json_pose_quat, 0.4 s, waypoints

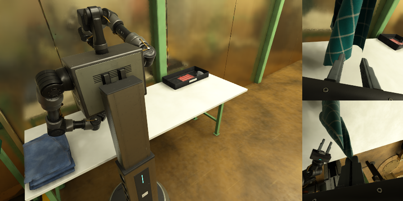R 534 -182 491, -35 -25 -90, 6 -97 24, 2. L 414 -107 183, 70 -69 -20, -68 -72 8, 33. Base. Camera -792 282 964, 71 -45 -54, -58 -81 -7
{"right": {"position": [0.534, -0.182, 0.491], "rotation": [0.126, 0.976, 0.008, -0.180], "gripper": 0.002}, "left": {"position": [0.414, -0.107, 0.183], "rotation": [0.264, 0.728, -0.261, 0.577], "gripper": 0.033}, "base": [0.000, 0.000, 0.000]}

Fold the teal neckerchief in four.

{"right": {"rotation": [0.125, 0.976, 0.008, -0.180], "gripper": 0.000}, "left": {"position": [0.419, -0.173, 0.168], "rotation": [0.231, 0.741, -0.214, 0.593]}}
